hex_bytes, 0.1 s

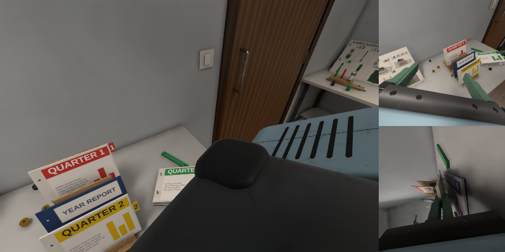R 67 569 417, -99 15 3, 15 99 -1, 6. L -423 238 4, -8 48 87, 95 29 -7, 110. Base. Head -53 38. Camera 621, 0 62 78, 100 0 0

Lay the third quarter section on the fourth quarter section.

8018078007F28017FDBAD800800800800800800000800800800800800
